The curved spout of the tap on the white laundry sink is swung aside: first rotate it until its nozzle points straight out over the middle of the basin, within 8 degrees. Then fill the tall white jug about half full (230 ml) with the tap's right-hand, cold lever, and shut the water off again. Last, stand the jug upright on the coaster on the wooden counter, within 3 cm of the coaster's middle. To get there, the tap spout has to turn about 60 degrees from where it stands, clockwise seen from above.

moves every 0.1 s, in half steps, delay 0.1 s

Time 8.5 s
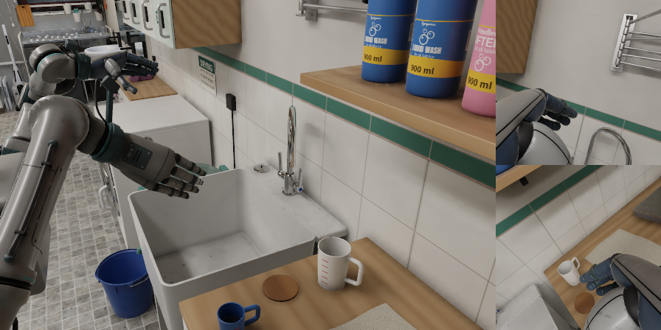C526 R464580416517555582587531462093t515490622i521603619m504605623r487605619l472601598e415604323 L430559505586550486466532412093t515510622i521397619m504395623r487394619l472398598e330586549

hold
L512508502498498502500
L532518505496496501500
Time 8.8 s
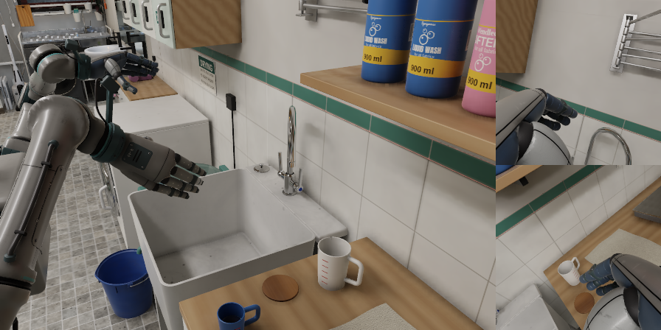C526 R464580416517555582587531462093t515490622i521603619m504605623r487605619l472601598e415604323 L430559505586550486467532411093t515510622i521397619m504395623r487394619l472398598e330586549

L553530511491492503500
L567540513489490504500
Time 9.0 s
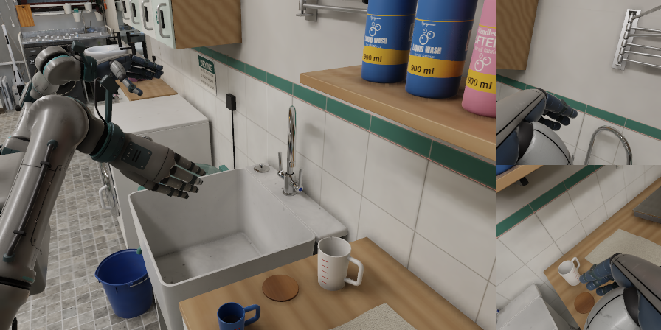C526 R464580416517555582587530462093t515490622i521603619m504605623r487605619l472601598e415604323 L434562506585550486468530410093t515510622i521397619m504395623r487394619l472398598e332585548

L579548515487488504500
L584552518487486504500
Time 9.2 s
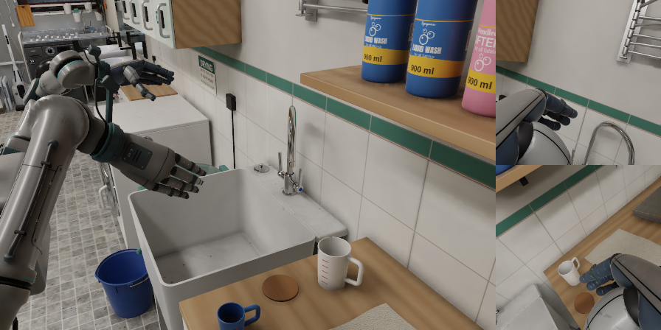C526 R464580416517555582587531462093t515490622i521603619m504605623r487605619l472601598e415604323 L442566508585551488471525408093t515510622i521397619m504395623r487394619l472398598e336583548

L586554517487486504500
L588554517489488504500
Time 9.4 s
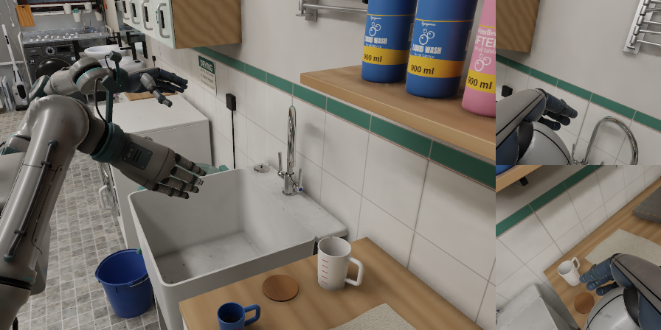C526 R464580416517555582587531462093t515490622i521603619m504605623r487605619l472601598e415604323 L449571510585552489475521406093t515510622i521397619m504395623r487394619l472398598e342581547

L589554515489490502500
L587554515489490502500e569502487
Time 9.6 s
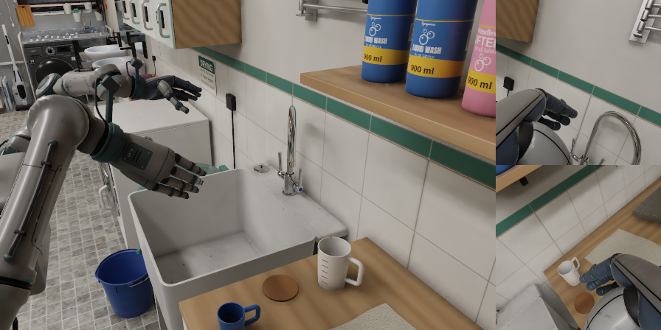C526 R464580416517555582587531462093t515490622i521603619m504605623r487605619l472601598e415604323 L459577511584553491479517404093t515510622i521397619m504395623r487394619l472398598e349579546

L587554515491490503500e571508486
L589556513491492503500
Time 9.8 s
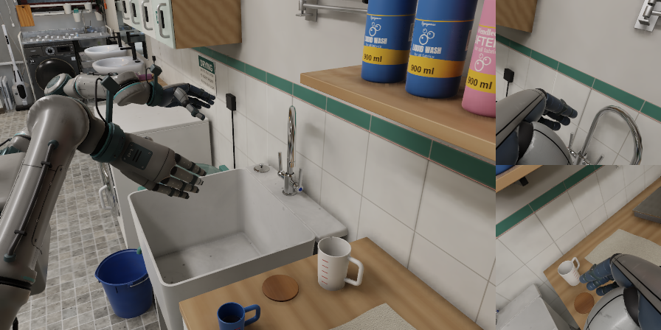C526 R464580416517555582587530462093t515490622i521603619m504605623r487605619l472601598e415604323 L471584514584554492483512402093t515510622i521397619m504395623r487394619l472398598e356579544

L587554511492492501500
L587554511494492501500
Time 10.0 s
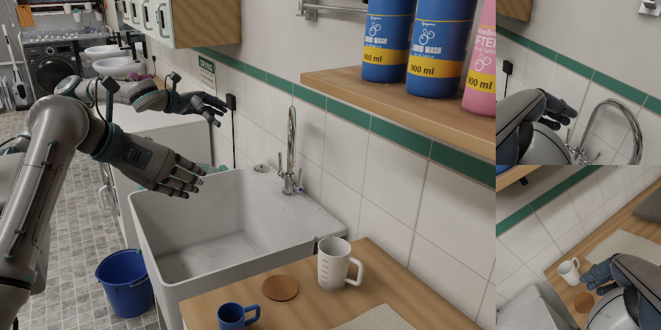C526 R464580416517555582587531461093t515490622i521603619m504605623r487605619l472601598e415604323 L481591515584555493486508401093t515510622i521397619m504395623r487394619l472398598e364580542

L587554511494494501500
L587554511494494501500
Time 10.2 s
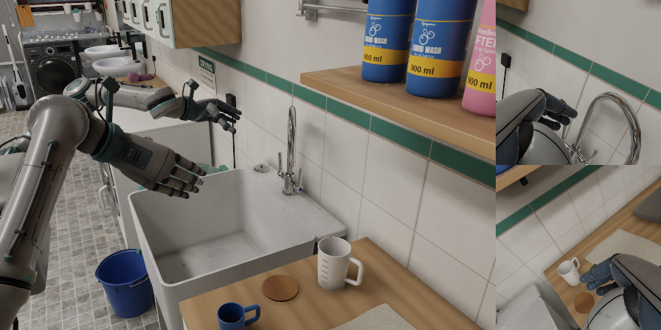C526 R464580416517555582587530462093t515490622i521603619m504605623r487605619l472601598e415604323 L488595516584555494488507401093t515510622i521397619m504395623r487394619l472398598e372582540

L585552512494494501500
L577548511494494501500
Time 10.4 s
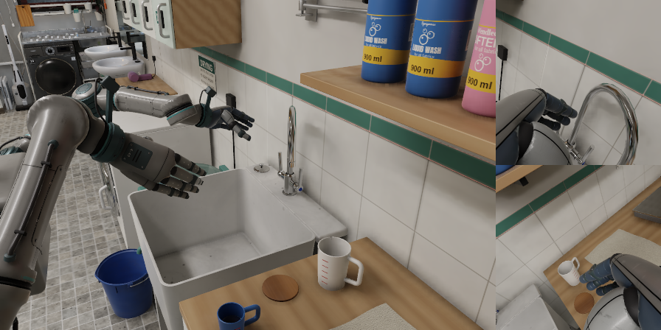C526 R464580416517555582587530461093t515490622i521603619m504605623r487605619l472601598e415604323 L498601517583555494490504401093t515510622i521397619m504395623r487394619l472398598e379584536

L566540507496496501500
L552530507498496502500e539528474
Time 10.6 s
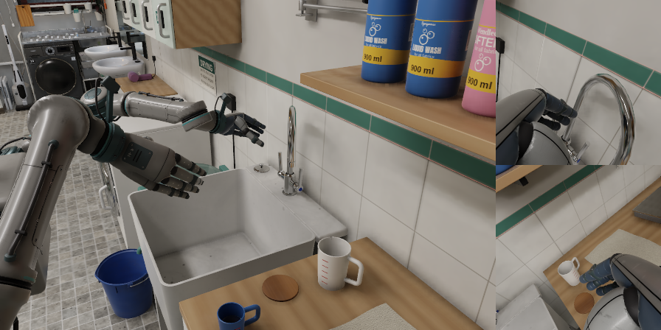C526 R464580416517555582587531461093t515490622i521603619m504605623r487605619l472601598e415604323 L508608519583556495493501400093t515510622i521397619m504395623r487394619l472398598e386587532

L532518505498498500500
L512506502
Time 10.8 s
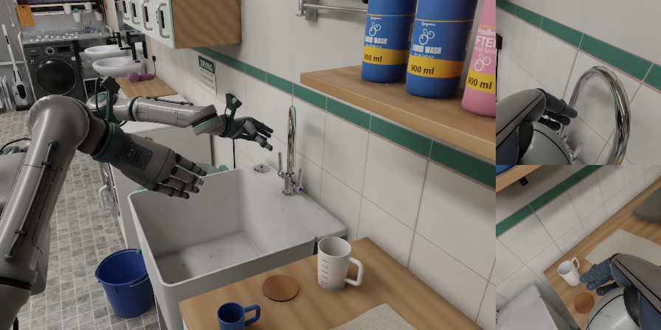C526 R464580416517555582587531462093t515490622i521603619m504605623r487605619l472601598e415604323 L513611519582556495494500400093t515510622i521397619m504395623r487394619l472398598e391590529

hold
hold
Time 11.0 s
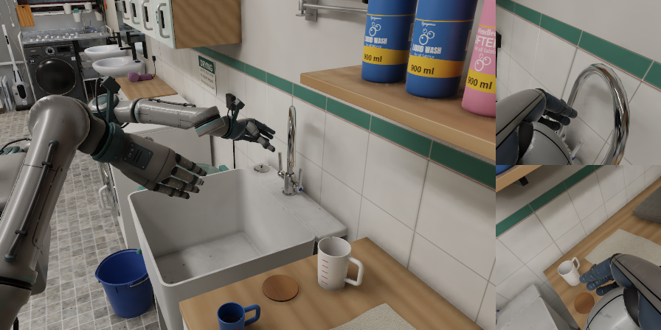C526 R464580416517555582587531462093t515490622i521603619m504605623r487605619l472601598e415604323 L514612519583556495494500400093t515510622i521397619m504395623r487394619l472398598e392591528

hold
hold
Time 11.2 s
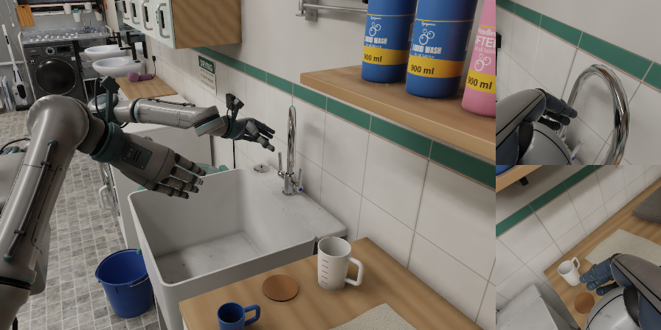C526 R464580416517555582587531462093t515490622i521603619m504605623r487605619l472601598e415604323 L514611519583556495494500400093t515510622i521397619m504395623r487394619l472398598e392591528

L516512499t500493500i500506502m500507500r500507500l500505503
L535524498t500488500i500511503m500512500r500512500l500508504
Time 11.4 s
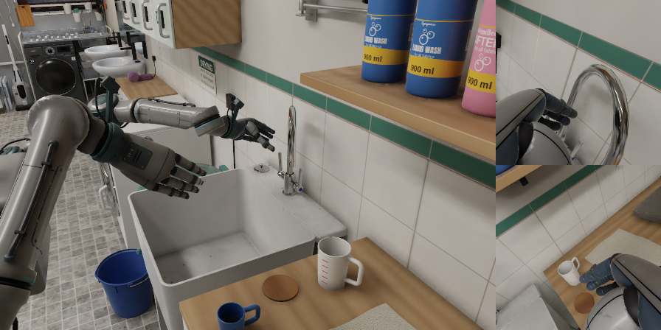C526 R464580416517555582587531462093t515490622i521603619m504605623r487605619l472601598e415604323 L514611519583556495494500400093t515510622i521397619m504395623r487395619l472399598e392591529

L547532498t500488500i500511503m500512500r500511500l500509504
L551534496t500489500i500511502m500512500r500511500l501509504
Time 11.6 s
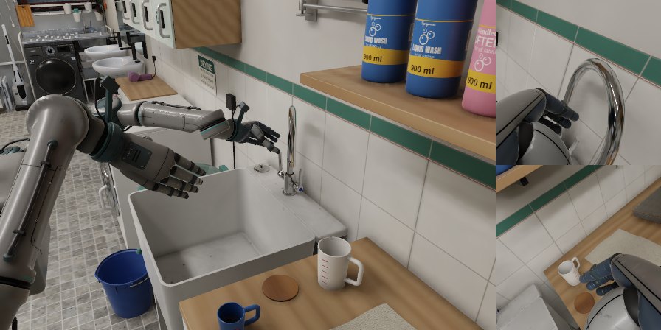C526 R464580416517555582587530462093t515490622i521603619m504605623r487605619l472601598e415604323 L519615519583556495494500400083t515502622i521404621m504403623r488403620l472404601e395593526

L549536496t500488500i500510501m500512500r500511500
L545532497t500489500i500512501m500512500r500511500l500505502
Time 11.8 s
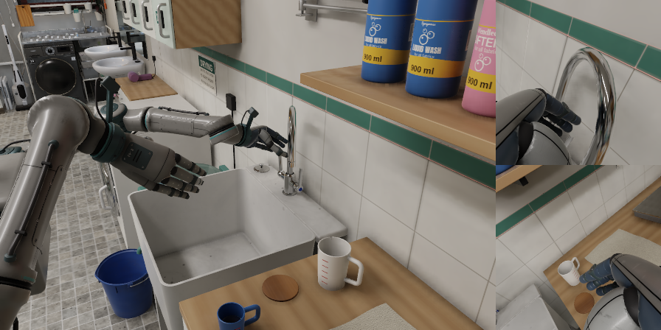C526 R464580416517555582587531462093t515490622i521603619m504605623r487605619l472601598e415604323 L523618519583556495494500400074t515497622i521408622m504408623r488407620l472408603e399596522

L537526498i500514500m500512500r500511500l500509503
L529520497t500494500i500513500m500512500r500511500l500510503
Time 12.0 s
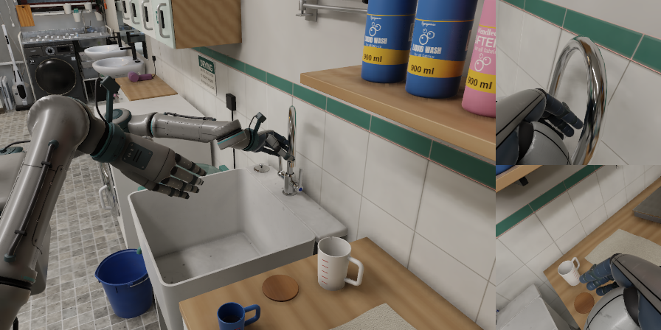C526 R464580416517555582587531462093t515490622i521603619m504605623r487605619l472601598e415604323 L529622518583556495494500400056t515488622i521417623m504418623r488416620l472412605e403599517

L514512498t500495500i500510500m500512500r500512500l500511502
Lt500495500i500512500m500513500r500513500l500512501
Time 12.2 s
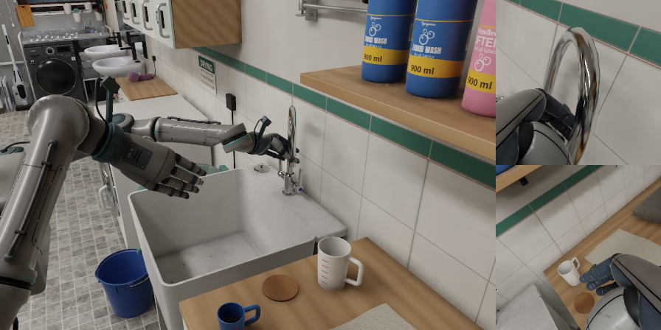C526 R464580416517555582587531462093t515490622i521603619m504605623r487605619l472601598e415604323 L532624518583556495493500400045t515485622i521426623m504425623r488423620l472419607e405601513

L500500502t500494500i500511500m500511500r500513500l500511501
Lt500493500i500507500m500506500r500506500l500509501
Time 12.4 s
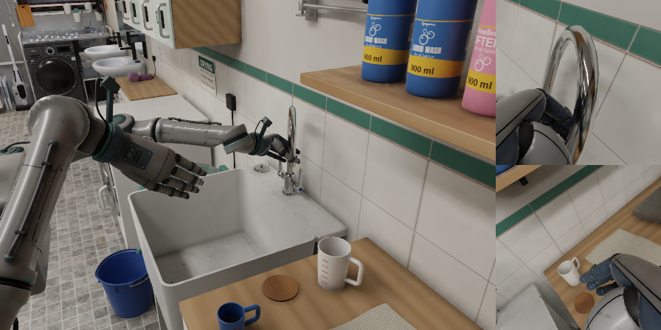C526 R464580416517555582587531462093t515490622i521603619m504605623r487605619l472601598e415604323 L532624518583556495494500400035t515482622i521432623m504433623r488431620l472427607e405601513

Lt500492500i500504500m500504500r500505500l500507500
Lt500488500l500504500
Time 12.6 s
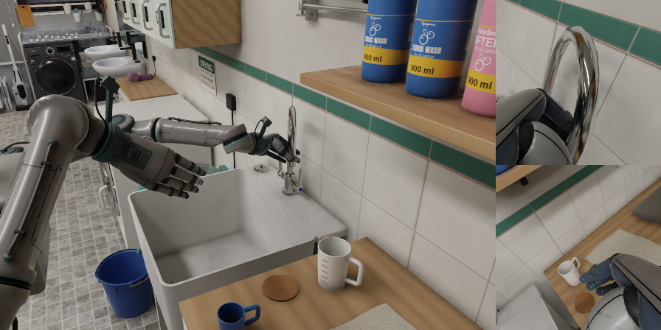C526 R464580416517555582587531462093t515490622i521603619m504605623r487605619l472601598e415604323 L532624518583556495494500400026t515478622i521437623m504437623r488436620l472432608e406602513

Lt500496498i500503499m500502499l500503500
Lt501485495i499509498m500505498r500504499
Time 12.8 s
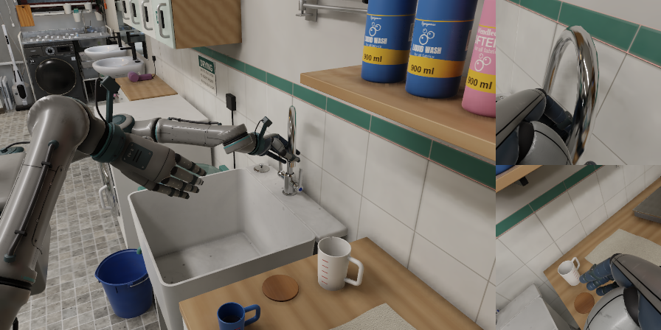C526 R464580416517555582587531462093t515490622i521603619m504605623r487605619l472601598e415604323 L532624518583556495494500400019t515472622i521438623m504438623r487437620l472435608e406602513

L496500499t502478491i499513496m500507497r500505498
L482500501500502500500t502477491i499516495m500511497r500506498l500510499
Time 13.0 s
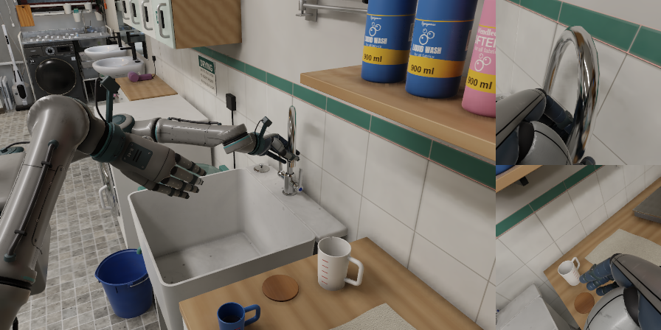C526 R464580416517555582587531462093t515490622i521603619m504605623r487605619l472601598e415604323 L532624518583556495494500400011t516467620i521442622m504440622r487438620l472436608e406602513

L465500502500506500500t502482492
L446498509500510500500t500492497r501506498l500509499
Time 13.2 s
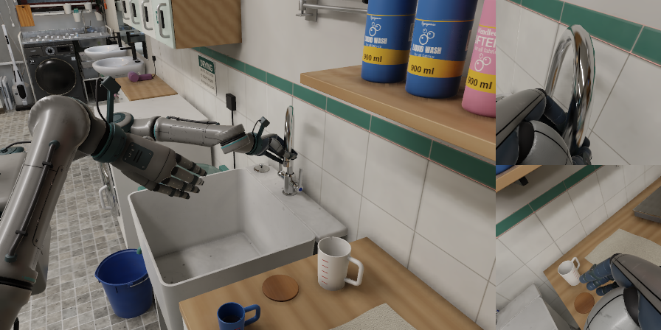C526 R464580416516555582587531462093t515490622i521603619m504605623r487605619l472601598e415604323 L529624519583556494493500400000t517457617i520446621m504446620r487439619l472441608e404601515

L433496513500512500500t499499500i500508497m500503500r501502500l500506499
L430496519500514500500t499502502i500505498m500500501r500501500l501501500
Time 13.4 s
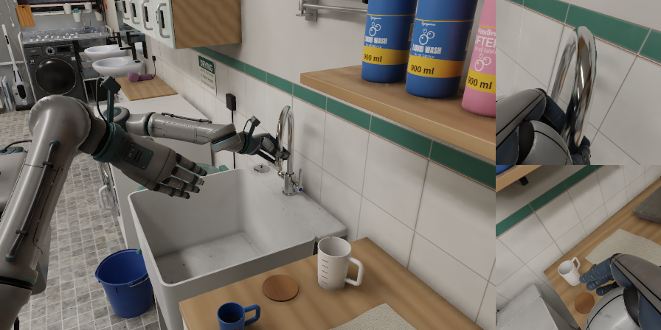C526 R464580416516555582587531462093t515490622i521603619m504605623r487605619l472601598e415604323 L523624521582556491489500401000t517458617i520447620m504449620r487440619l472445607e399599523

L429496523500516500500t499504502i500503499m500499501l502501500e429502575
L431496527500514500500t499506503i500501500m500498502l502501500
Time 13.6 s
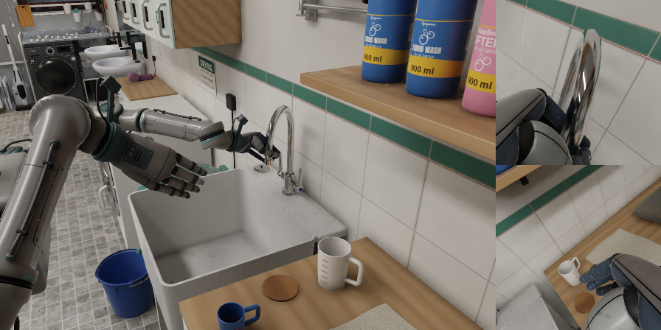C526 R464580416516555582587531462093t515490622i521603619m504605623r487605619l472601598e415604323 L516624524582556487484500401000t516460618i521447621m504449621r488440619l471446607e392598531

L432496533500514500500l501501500
L435496538500514500500t500505502i500492501m500491501r500498500l501493501
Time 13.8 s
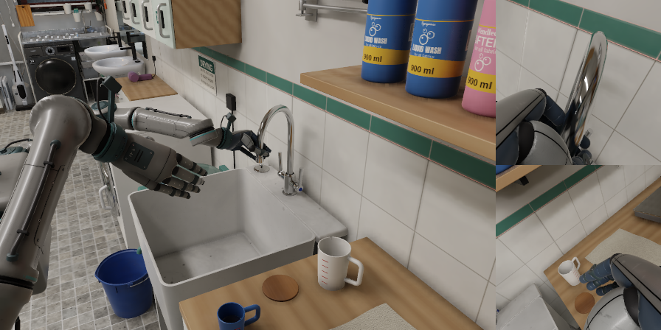C526 R464581416516555582587531462093t515490622i521603619m504605623r487605619l472601598e415604323 L511625526581556483480500402000t515462619i521446621m504448622r487440619l472445607e384599539

L438496542500514500500i500492502m500490501l501491501
L446496546500514500500t500502501i500493501m500490500r501500499l501491500
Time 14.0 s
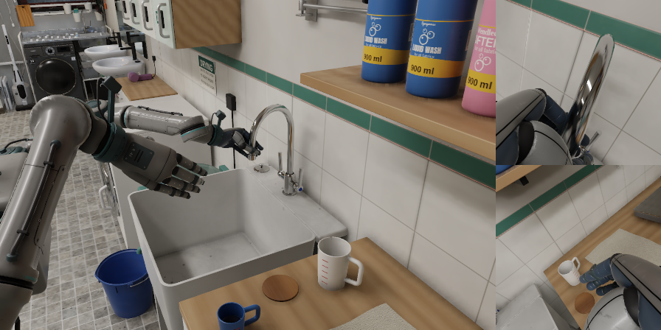C526 R464581416516555582587531462093t515490622i521603619m504605623r487605619l472601598e415604323 L503625532580556478473500404009t515465621i521440622m504443623r487436620l472442608e376599544

L455496549500512500500m500496500l501494500
L470498548500510500500i500501500r501502499l499496500
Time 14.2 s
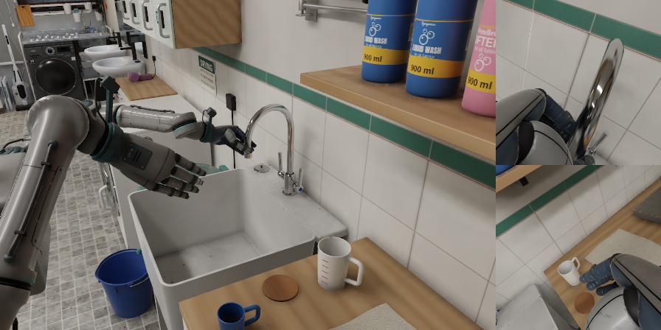C526 R464580415517555582587531462093t515490622i521603619m504605623r487605619l472601598e415604323 L497624537579556474468500405017t515467622i521436623m504436623r487436620l472436608e369601548

L482500535500506500500m500502500l499499500
L491500519t500498500m500502500l500501500
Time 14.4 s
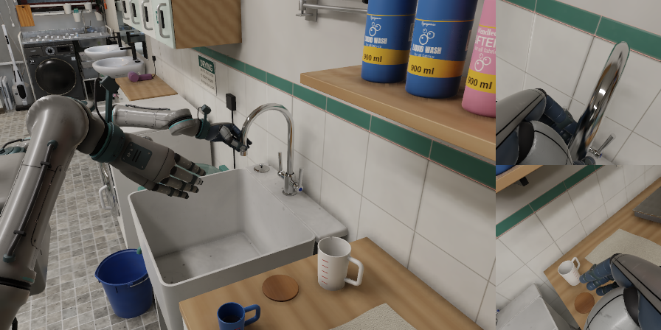C526 R464580416517555582587531462093t515490622i521603619m504605623r487605619l472601598e415604323 L494624542578556471465500406018t515469622i521437623m504436623r488437619l472434608e364602550

Lt500497500i500501500m500502500l501502500
Li500501500r499501500
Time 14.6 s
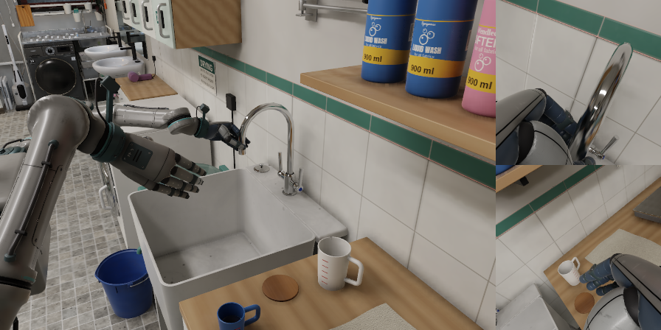C526 R464580416517555582587531462093t515490622i521603619m504605623r487605619l472601598e415604323 L493624543578556471465500406017t515469623i521438623m504437623r488437619l472435608e362602551

Lt500496499
R502502500 L500500502t499503499i500495500m500495499r499494500l500495500
R512518504498506498500 Lt499517499i500486501m500484499r500483500l500487499
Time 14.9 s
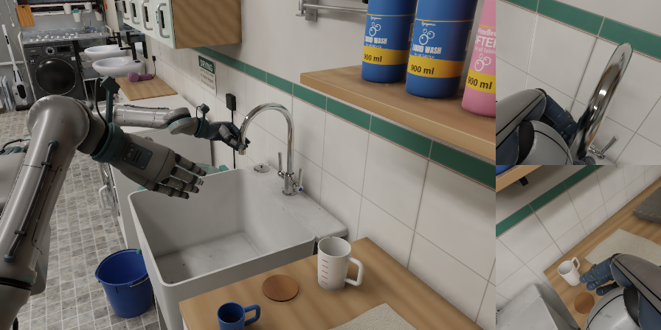C526 R464580416517555582587531462093t515490622i521603619m504605623r487605619l472601598e415604323 L493624543578556471465500406016t515468623i521438623m504437623r487438619l473436608e362602551

R525536506497514493500 Lt499533497i500475500m501469498r501473500l499478497
R539554509495520491500 Lt500540498i500467497m500470501r501468501l498473493
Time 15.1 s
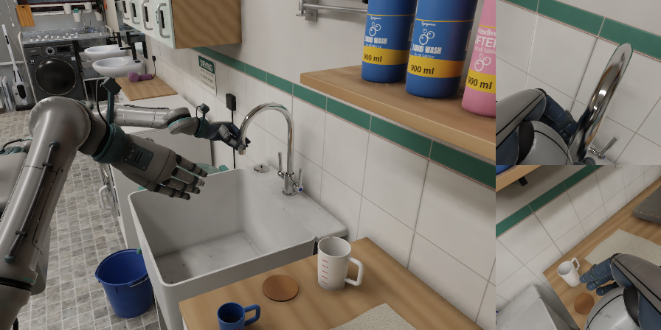C526 R465582416518556581587530460093t515490622i521603619m504605623r487605619l472602598e415605323 L493624543578556471465500406025t515472622i521433623m504432623r487432619l472431608e362602551

R549568510496526489500 Lt501528499m500475500r500474500l499476492
R557578514496528489500 Li500482496m500485500r500485500l500484493
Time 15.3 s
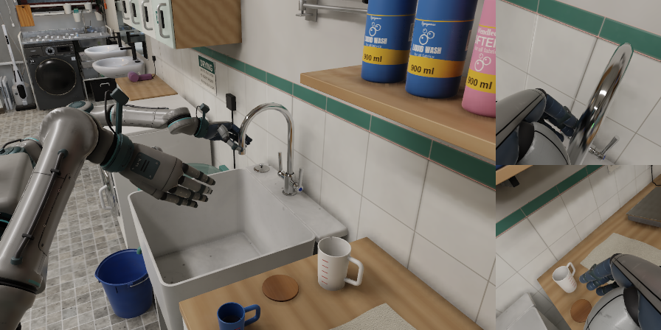C526 R469587417526556579585526453093t515490622i521603619m504605623r487605619l472602598e415606323 L493624543578556471465500406070t514496622i521414623m504410623r488412620l472415606e362602551

R558582516494530489500
R560582518494528489500 Lt500501501r500497499
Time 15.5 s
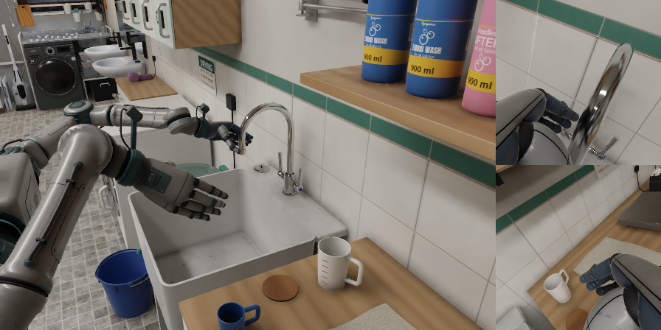C526 R476596418536556574580522444093t515490622i521603619m504605623r487605619l472602598e416606324 L493624543578556471465500406093t515509621i521400620m504399623r488398620l471402600e362602551

R562582519494528487500 L498500500500502500500l500499499
R564580519496526489500 L486494502502502500500
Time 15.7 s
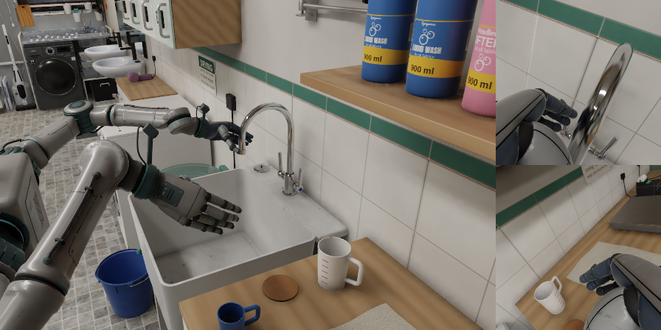C526 R483605419546556569575517436093t515490622i521603619m504605623r487605619l472602598e419606326 L493624543578556471465500406093t515510622i521397619m504396623r488397620l471399599e362602551

R564580519495522491500 L471484503504502501500r500499500
R565582521495520491500 L451474500510504502500l501500500
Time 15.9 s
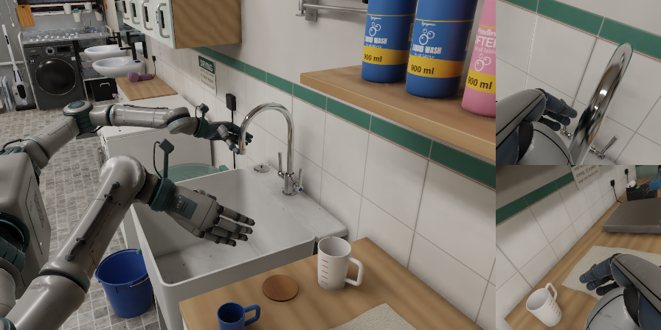C526 R490614421555555563569513429093t515490622i521603619m504605623r487605619l472602598e424605329 L492624543577556471464501407093t515511622i521396619m504395623r487395619l471399598e360602551

R565578521497520491500 L439470490517506505500l501501501
R565576521497518493500e552508551 L440472470525508506500e458498507
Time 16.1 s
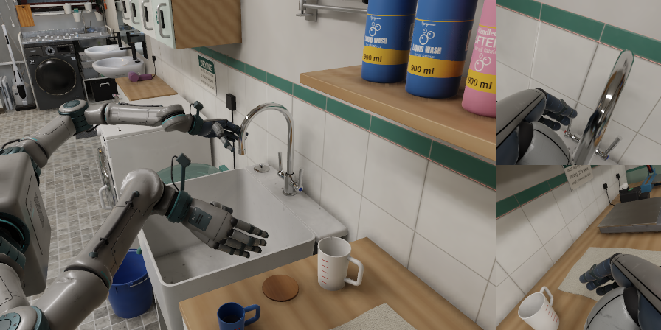C526 R496620423559555559565510425093t515490622i521603619m504605623r487605619l472602598e429604333 L489622543577557471464502407093t515511622i521396619m504395623r487395619l471399598e356601553

R567576521497516493500 L449480451531510507500l500499500
R571580522497516493500 L455484440533510510500
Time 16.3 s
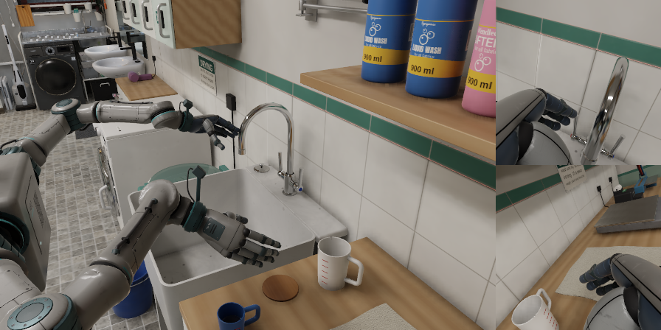C526 R505631425566554553559507419093t515490622i521603619m504605623r487605619l472602598e434605339 L480618541575562475461511409093t515511622i521396619m504395623r487394619l472399599e351601553

R569578522497514493500 L460486436535510510500
R563574521497514493500 L460486436535512510500
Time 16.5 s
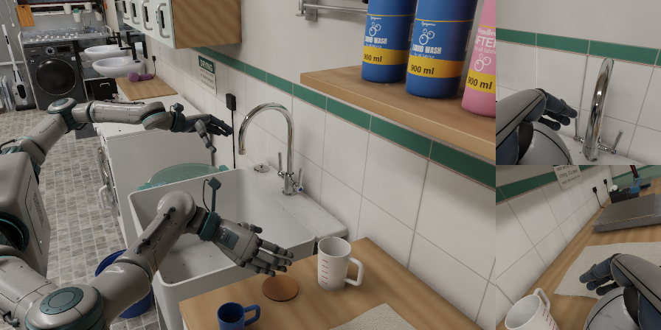C526 R512639428570552548554504416093t515490622i521603619m504605623r487605619l472602598e440606345 L475616535572567481457521412093t515511622i521396619m504395623r487395619l472399599e348600553

R558566520499514496500 L462486437535512510500
R546552516499512496500 L473486445533510510500
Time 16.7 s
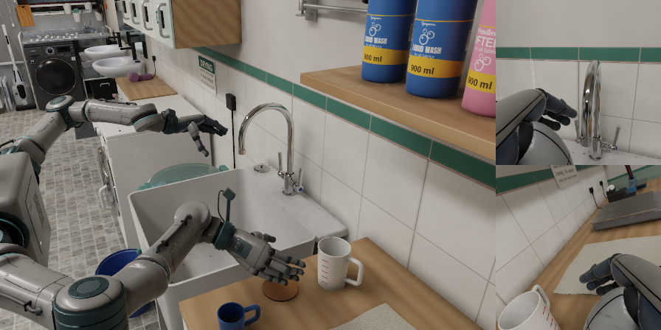C526 R520647430574551544550502414093t515490622i521603619m504605623r487605619l472602598e444608352 L470615528569572487452531418093t515511622i521396619m504395623r487395619l472398598e347598553

R536540512498508498500 L492486452535512508500
R519522505 L524486467535512508500
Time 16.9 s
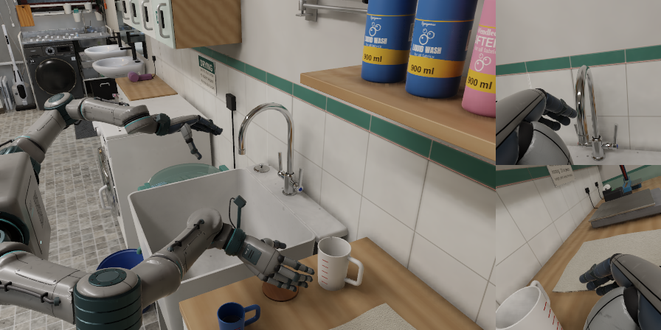C526 R525653432576550540546501411093t515490622i521603619m504605623r487605619l472602598e447610358 L467613522566575494448540424093t515511622i521396619m504395623r487395619l472398598e348595552

R506506501500502500500 L552486482533510510500
L579488501529508509500
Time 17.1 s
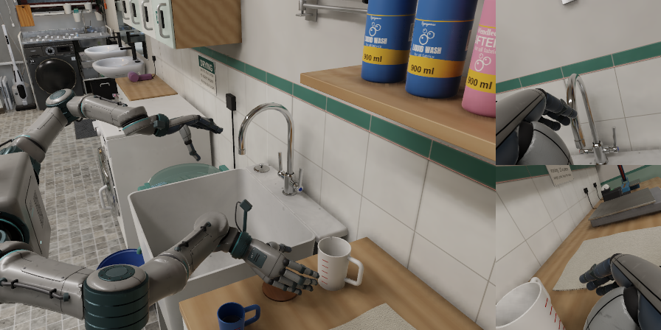C526 R527656432577550539545500411093t515490622i521603619m504605623r487605619l472602598e448611361 L469612518563577502444548432093t515511622i521396619m504395623r487395619l472398598e352592551

L599490515525508506500e574486472
L608490522524508504500e576496470
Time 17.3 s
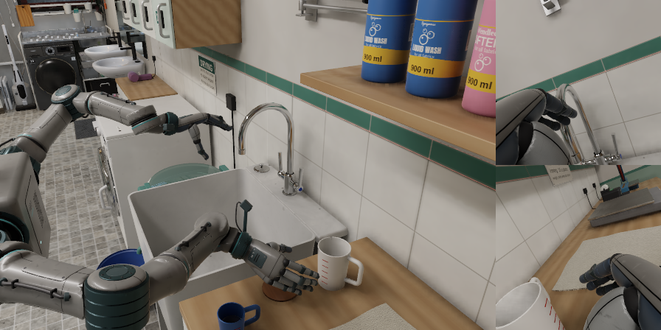C526 R527656432577550539545500411093t515490622i521603619m504605623r487605619l472602598e448611361 L477610518561579509440553440093t515511622i521396619m504395623r487395619l472398598e359588548

L607492524522508504500
L607490526522506504500
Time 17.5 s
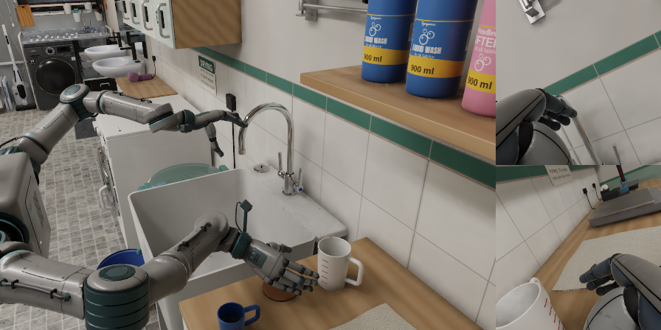C526 R527656432577550539545500411093t515490622i521603619m504605623r487605619l472602598e448611361 L488609521559579514437557447093t515511622i521396619m504395623r487395619l472398598e367587545

L605490526522506504500
L596492522520506503500
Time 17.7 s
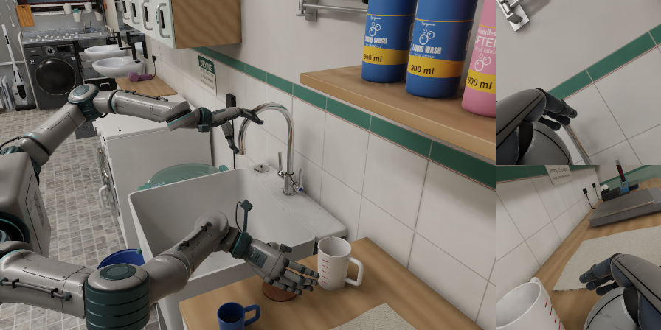C526 R527656432577550539545500411093t515490622i521603619m504605623r487605619l472602598e448611361 L497609523558579518435558452093t515511622i521396619m504395623r487395619l472398598e376586540

L584494520516506503500e562518458
L566494515512504502500
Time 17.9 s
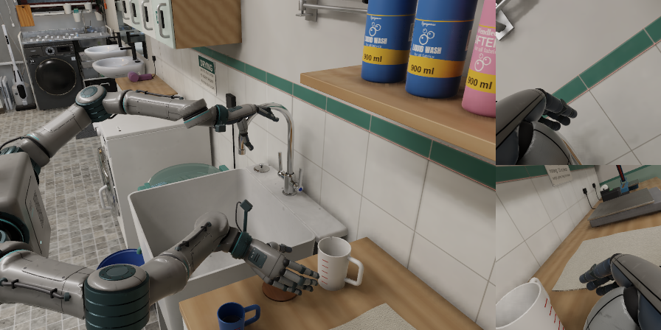C526 R527656432577550539545500410093t515490622i521603619m504605623r487605619l472602598e448611361 L508607526557579523433561458093t515511622i521396619m504395623r487395619l472398598e383587535

R500500500 L549496512510504500500
L523496506
